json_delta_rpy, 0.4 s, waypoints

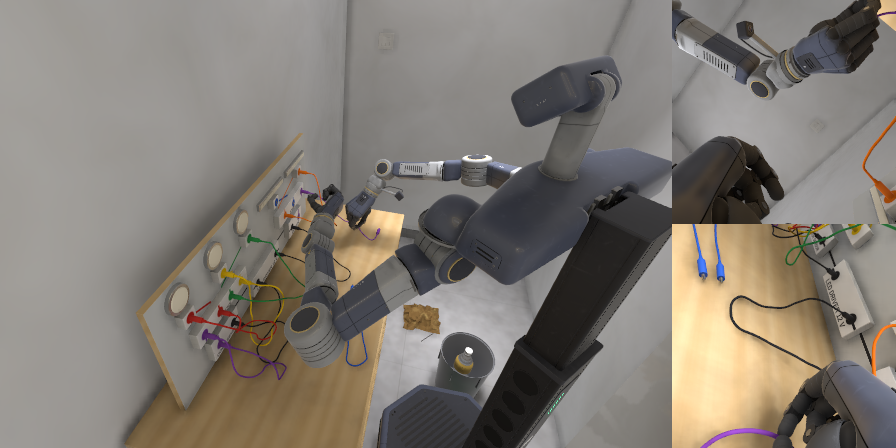R 602 29 69, 14 2 -99, -18 98 0, 0, tips 18 38 107, 19 52 108, 7 44 64, -10 43 57, -21 41 52. L 575 207 297, 98 -5 19, 5 100 0, 11, tips 17 -28 106, 17 -65 108, 6 -43 75, -10 -40 66, -21 -39 59. Base. Camera -244 698 878, 67 -45 -59, -55 -84 2

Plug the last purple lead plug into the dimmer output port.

{"right": {"position": {"x": -21.1, "y": 42.1, "z": -40.6}, "rotation": {"roll": 0.0, "pitch": 0.0, "yaw": 1.1}, "thumb": {"thumb_x": 0.2, "thumb_y": 5.2, "thumb_z": -3.0}, "index": {"index_x": 1.0, "index_y": -5.0, "index_z": -2.9}, "middle": {"middle_x": 0.0, "middle_y": 0.1, "middle_z": 0.2}, "ring": {"ring_x": -0.1, "ring_y": 0.0, "ring_z": -0.1}, "little": {"little_x": 0.4, "little_y": 0.0, "little_z": 0.1}}, "left": {"position": {"x": 0.0, "y": 0.0, "z": -0.1}, "grip": 0.12, "thumb": {"thumb_x": 0.1, "thumb_y": -0.2, "thumb_z": 0.4}, "index": {"index_x": 0.6, "index_y": -0.1, "index_z": 0.1}, "middle": {"middle_x": 0.1, "middle_y": 0.3, "middle_z": -0.5}, "ring": {"ring_x": -0.1, "ring_y": -0.1, "ring_z": -0.7}, "little": {"little_x": 0.3, "little_y": 0.0, "little_z": 0.1}}, "base": {"forward": 0.1, "left": 0.1, "turn_left": 0.0}}
